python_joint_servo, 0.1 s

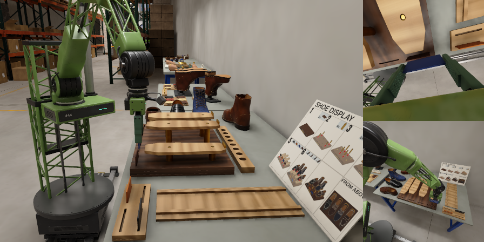R joints 8 40 101 0 39 -57, 857 -107 144, 0 0 -100, 75 -66 0, 89. Torso joints 595. Base. Camera 1580 -648 467, -66 69 -29, 72 70 1
arm.servo_j([0.133, 0.699, 1.761, -0.002, 0.687, -0.987])
arm.gripper.move(0.089)
torso.move(0.595)
base.move(0.000, 0.000, 0.000)

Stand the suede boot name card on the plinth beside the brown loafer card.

arm.servo_j([0.123, 0.675, 1.794, 0.011, 0.688, -0.987])
arm.gripper.move(0.085)
